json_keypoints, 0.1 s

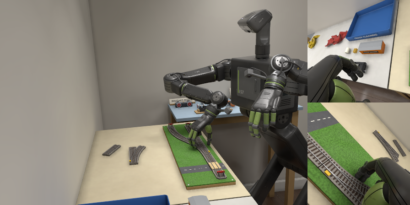R 345 -15 32, 0 0 -100, 100 -4 0, 55, tips 15 11 125, 24 82 126, 6 81 125, -10 40 60, -22 39 54. L 351 377 222, -1 0 -100, -91 -41 1, 45, tips 15 -17 125, 24 -77 125, 7 -78 125, -10 -40 66, -21 -39 59. Base. Camera 985 1099 572, -34 -91 -25, -93 37 -7
{"right": {"points": [344.2, -15.0, 152.3, 307.2, -13.1, 32.1, 382.3, -16.4, 32.5], "thumb": [15.0, 11.3, 124.5], "index": [23.6, 81.5, 125.5], "middle": [6.5, 81.5, 125.4], "ring": [-9.8, 40.2, 60.3], "little": [-21.6, 39.5, 54.3]}, "left": {"points": [351.8, 377.9, 341.8, 321.1, 363.8, 222.1, 380.8, 390.9, 221.5], "thumb": [15.1, -16.9, 124.5], "index": [24.0, -77.2, 125.4], "middle": [6.6, -77.6, 125.3], "ring": [-10.1, -40.0, 65.8], "little": [-21.1, -38.8, 59.4]}, "base": [0.0, 0.0, 0.000]}

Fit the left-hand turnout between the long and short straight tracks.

{"right": {"points": [346.0, -15.2, 151.3, 307.7, -13.3, 31.2, 385.2, -16.8, 31.5], "thumb": [15.0, 10.5, 124.1], "index": [23.6, 82.2, 125.5], "middle": [6.5, 82.1, 125.4], "ring": [-9.9, 40.5, 61.9], "little": [-21.4, 38.7, 58.3]}, "left": {"points": [351.9, 377.5, 341.9, 321.3, 363.6, 222.1, 380.7, 390.6, 221.6], "thumb": [15.2, -16.9, 124.5], "index": [23.9, -76.6, 125.3], "middle": [6.5, -77.0, 125.2], "little": [-21.5, -39.3, 58.7]}, "base": [0.1, 0.0, 0.000]}
